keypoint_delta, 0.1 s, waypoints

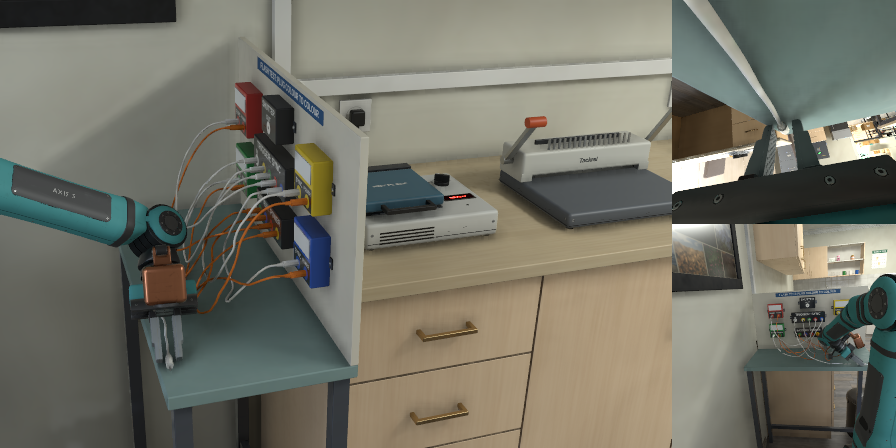R -254 782 1237, 19 64 -74, 97 0 25, 21. Base. Camera 797, 1 40 92, 100 -3 0

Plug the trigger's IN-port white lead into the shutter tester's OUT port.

R500500500520500505480500495 B500500500
